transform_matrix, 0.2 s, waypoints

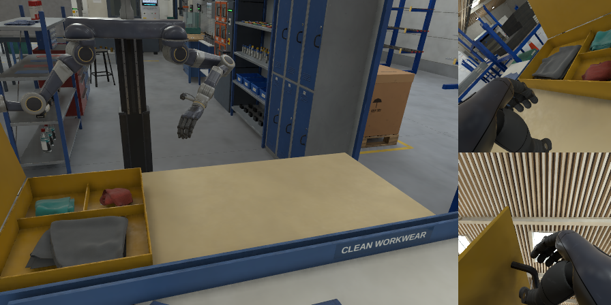R 430 -576 514, 76 64 11, 0 -16 99, 49, tips 15 15 124, 21 79 125, 4 79 125, -13 80 122, -27 82 109. L 354 204 252, 24 -20 -95, -74 60 -31, 60, tips 15 -9 124, 21 -84 125, 4 -84 126, -12 -85 122, -27 -86 109. Base. Camera 1746 -30 809, -87 28 -41, 29 96 4
right matrix: -0.646 -0.001 0.763 0.430 0.753 -0.164 0.637 -0.576 0.125 0.987 0.106 0.514; gripper: 0.049; thumb: 0.015 0.015 0.124; index: 0.021 0.079 0.125; middle: 0.004 0.079 0.125; ring: -0.013 0.080 0.122; little: -0.027 0.082 0.109
left matrix: -0.634 -0.736 0.236 0.354 -0.773 0.603 -0.197 0.204 0.003 -0.308 -0.951 0.252; gripper: 0.060; thumb: 0.015 -0.009 0.124; index: 0.021 -0.084 0.125; middle: 0.004 -0.084 0.126; ring: -0.012 -0.085 0.122; little: -0.027 -0.086 0.109
base: 0.000 0.000 0.000

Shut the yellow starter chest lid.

right matrix: -0.672 0.002 0.741 0.441 0.729 -0.174 0.662 -0.571 0.130 0.985 0.115 0.514; gripper: 0.050
left matrix: -0.634 -0.737 0.236 0.354 -0.774 0.603 -0.195 0.204 0.002 -0.306 -0.952 0.252; middle: 0.004 -0.084 0.125
